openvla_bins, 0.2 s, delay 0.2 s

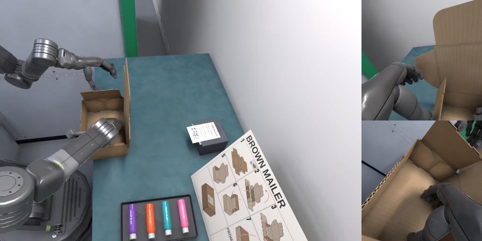R -278 71 921, -8 60 80, -12 -80 59, 80, tips 15 0 124, 21 94 125, 4 95 125, -13 95 122, -28 95 107. L -294 -150 911, 32 67 66, -69 65 -32, 74, tips 14 -3 125, 21 -90 125, 4 -93 125, -13 -94 122, -27 -93 108. Base. Camera 1671, 9 -61 -79

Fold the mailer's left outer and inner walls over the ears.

128 128 128 128 128 128 206 128 128 128 128 128 128 129 127 128 128 128 128 128 128 128 125 149 137 131 112 111 185 128 129 128 128 126 128 128 130 128 128 128 128 128 128 128 128 128 128
